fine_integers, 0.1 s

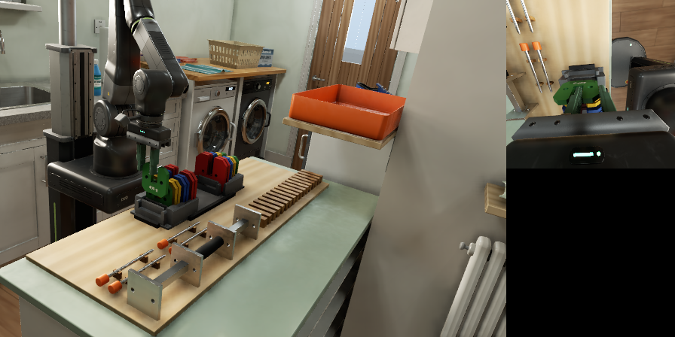R 323 -145 161, 0 0 -100, -100 1 0, 31. Base. Camera 1011 -914 573, -41 84 -35, 87 48 14
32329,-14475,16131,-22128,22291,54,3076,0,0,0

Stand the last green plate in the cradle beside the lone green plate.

32250,-14233,14390,-22114,22259,6,2176,0,6,0
